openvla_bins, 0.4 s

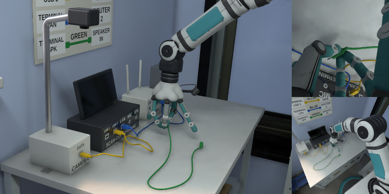R 63 92 1301, -9 97 23, -64 12 -76, 7, tips 0 -12 145, 100 -32 140, 7 10 145, -6 10 145, -89 -29 145. Camera 1376, 5 -95 -30

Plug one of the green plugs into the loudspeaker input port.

128 117 134 85 89 156 0 128 128 128 128 128 128 128 128 128 128 128 128 128 128 128
